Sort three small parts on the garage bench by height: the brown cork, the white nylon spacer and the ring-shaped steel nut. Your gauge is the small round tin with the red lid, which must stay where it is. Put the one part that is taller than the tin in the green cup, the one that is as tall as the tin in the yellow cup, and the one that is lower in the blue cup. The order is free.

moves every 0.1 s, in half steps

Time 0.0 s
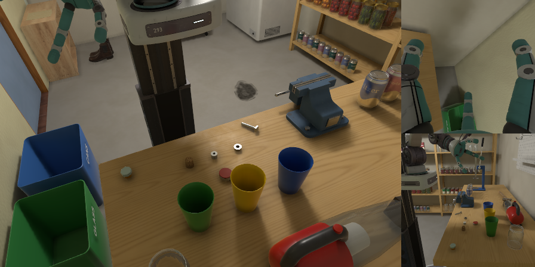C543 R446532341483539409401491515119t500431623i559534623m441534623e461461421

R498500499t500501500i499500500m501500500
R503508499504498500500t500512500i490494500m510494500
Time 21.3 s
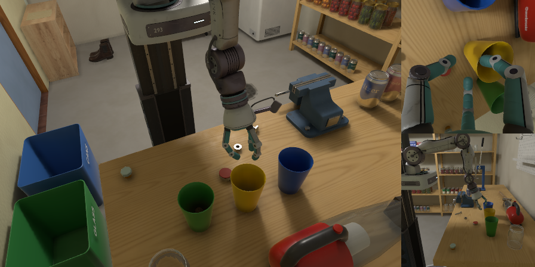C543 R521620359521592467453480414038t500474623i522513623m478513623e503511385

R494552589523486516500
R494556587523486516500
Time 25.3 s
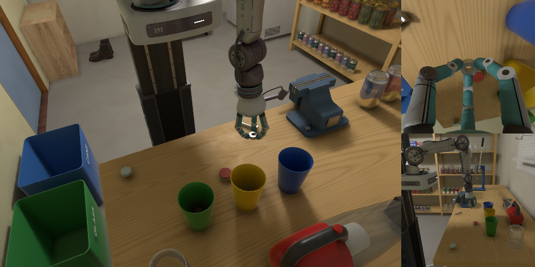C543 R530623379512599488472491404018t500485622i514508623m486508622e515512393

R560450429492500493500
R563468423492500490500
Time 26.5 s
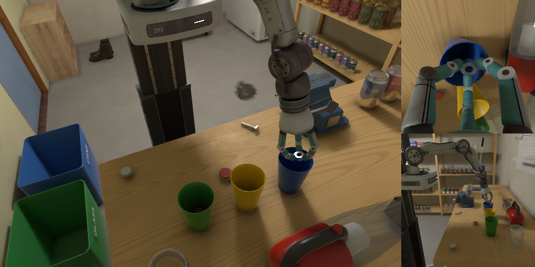C543 R551618354520596479470485406018t500485622i514508623m486508622e515519392

R498506499
R499514497
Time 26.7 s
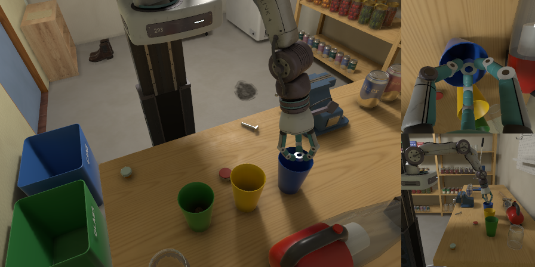C543 R551618354520596479470485406018t500485622i514508623m486508622e515519392

R500518496
hold
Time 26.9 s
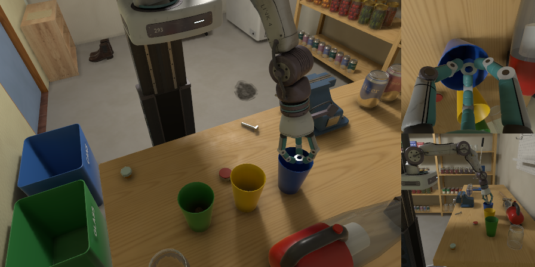C543 R552620354520596479470485406018t500485622i514508623m486508622e516522391

hold
hold
hold
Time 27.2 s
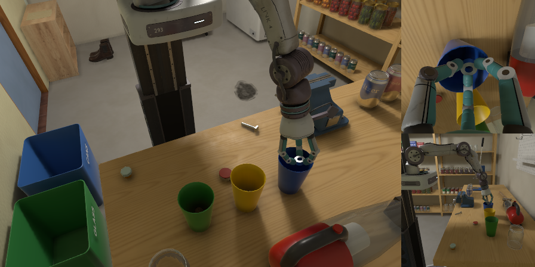C543 R552621353520596479470485406018t500485622i514508623m486508622e516522391

hold
R497502501t500504499i494496497m505497498
R497504501t500501500i499500500m501500500
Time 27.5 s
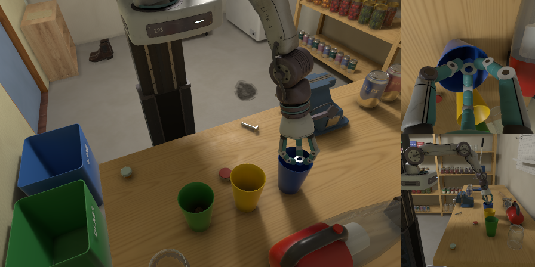C543 R552621353520596479470485406018t500485623i514508623m486508622e516523391

Rt500498500i502501500m498501500
Rt500496500i504502500m497502500
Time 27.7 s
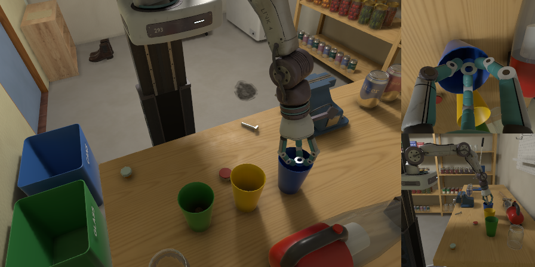C543 R552622353520596479470485406021t500484623i515509623m485509623e516523391

Rm497502500
R496498500t500497500
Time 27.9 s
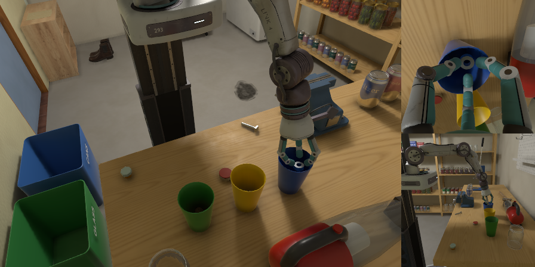C543 R552622353520596479470485406024t500482623i517510623m484509623e516523391

Rt500497500m498501500
hold
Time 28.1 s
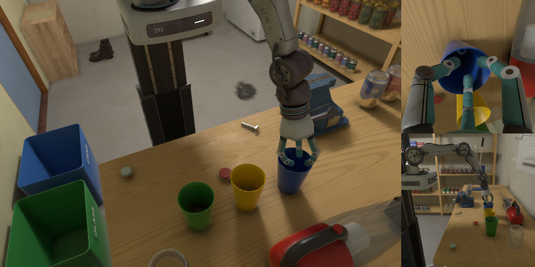C543 R552622353520596479470485406028t500479623i518511623m482510623e516523391

hold
R495498501i501500500
hold
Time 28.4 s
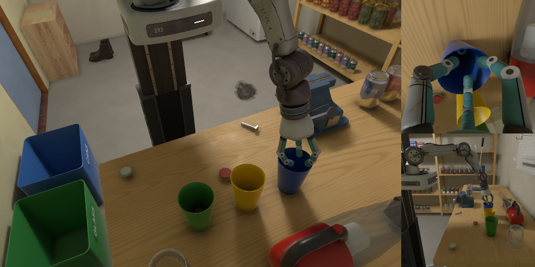C543 R552622353520596479470485406029t500478623i518511623m482511623e516523391

R496498500
Rm499500500
hold
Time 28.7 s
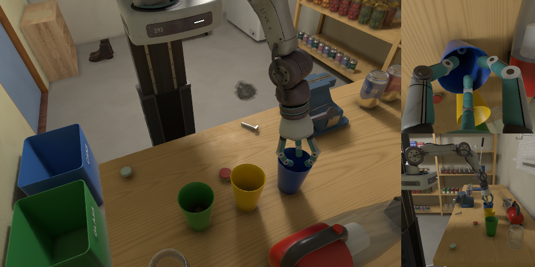C543 R552622353520596479470485406030t500478623i519511623m481511623e516523391

R496488502498500496500t500488500i510506500m489506500
R492470507492500493500t500485500i513507500m487508500
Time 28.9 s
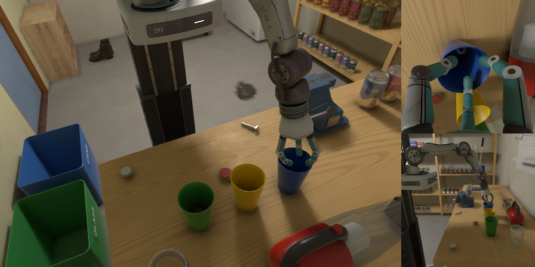C543 R552620353521595477470484406040t500473623i523513623m477513623e516522391

R482446515486500487500
R470428527481500482500
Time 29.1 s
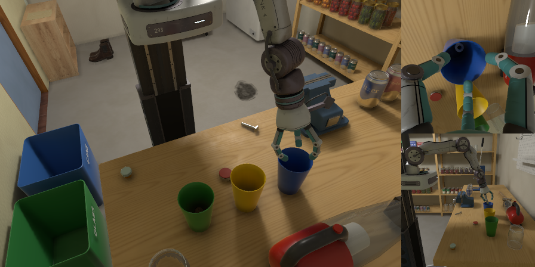C543 R550614355526593472469481407056t500465623i530517623m470517623e515516392

R460420541476500477500
R449424551475500476500
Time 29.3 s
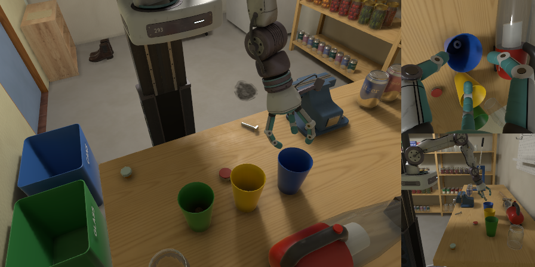C543 R546606359533587464467475409059t500464623i531518623m468518623e513506394

R441434558475500476500
R437446560475500476500
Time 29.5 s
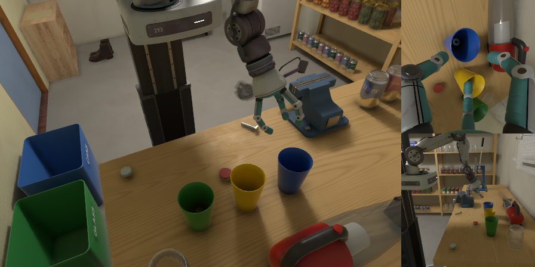C543 R542601364539582458465471411060t500464623i532518623m468518623e511499396

R442458556478500478500
R453470544484500484500
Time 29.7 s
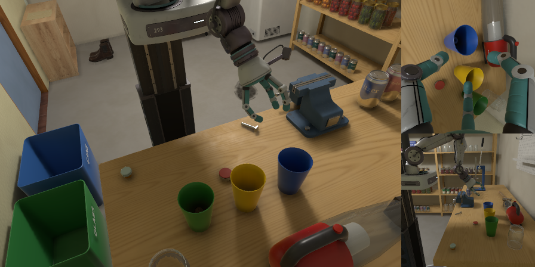C543 R535595371546574451462466414060t500464623i532518623m468518623e510497397

R469484529490500489500
R484494512
